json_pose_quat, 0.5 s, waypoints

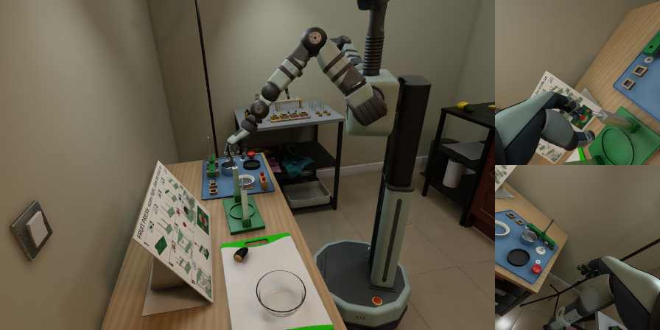R 464 -234 1158, 6 10 -99, 98 17 8, 81, tips 13 -10 103, 18 89 104, 3 90 105, -11 90 102. L 533 318 1063, -3 10 -99, -90 -44 -2, 30, tips 13 -18 105, 20 -60 106, 5 -61 106, -8 -34 55. Base. Camera 196 1257 1529, 27 -85 -45, -96 -27 -7
{"right": {"position": [0.464, -0.234, 1.158], "rotation": [0.010, -0.642, -0.764, -0.059], "gripper": 0.081, "thumb": [0.013, -0.010, 0.103], "index": [0.018, 0.089, 0.104], "middle": [0.003, 0.090, 0.105], "ring": [-0.011, 0.090, 0.102]}, "left": {"position": [0.533, 0.318, 1.063], "rotation": [0.035, -0.847, 0.529, 0.038], "gripper": 0.030, "thumb": [0.013, -0.018, 0.105], "index": [0.020, -0.060, 0.106], "middle": [0.005, -0.061, 0.106], "ring": [-0.008, -0.034, 0.055]}, "base": [0.000, 0.000, 0.000]}

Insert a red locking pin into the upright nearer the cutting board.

{"right": {"position": [0.465, -0.234, 1.157], "rotation": [0.011, -0.642, -0.764, -0.059]}, "left": {"position": [0.471, 0.346, 0.975], "rotation": [0.149, -0.828, 0.479, 0.250], "gripper": 0.031, "thumb": [0.013, -0.017, 0.105]}}
